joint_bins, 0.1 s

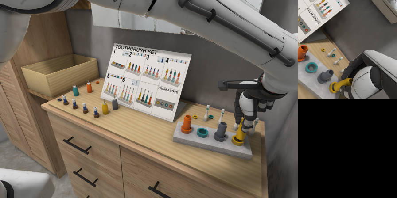R joints 74 39 74 31 58 -109, 393 -660 126, 6 -16 -99, 99 -15 9, 17, tips 21 45 176, 33 81 178, 9 86 178, -14 60 80, -31 59 73. Torso joints 520. Camera -77 -392 455, 87 9 -49, 11 -99 2

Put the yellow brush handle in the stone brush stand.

128 128 129 129 127 128 5 128 128 128 128 128 128 128 128 128 128 128 128 128 128 128 128
